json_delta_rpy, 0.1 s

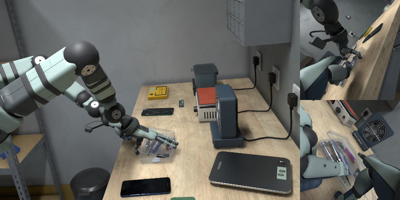R 518 -300 7, 2 -2 -100, 82 -57 3, 81, tips 13 -7 96, 22 125 75, -1 134 79, -21 124 79. L 506 -200 13, 13 -46 -88, -25 85 -48, 0, tips 27 -65 79, 24 -105 95, 4 -33 54, -8 -32 50. Camera -37 -1058 565, 57 74 -36, 76 -64 -11

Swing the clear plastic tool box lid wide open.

{"right": {"index": {"index_x": -0.9, "index_y": -1.8, "index_z": 2.5}, "ring": {"ring_x": 1.3, "ring_y": -2.8, "ring_z": 2.6}}, "left": {"index": {"index_x": 0.6, "index_y": 1.6, "index_z": 1.2}}}
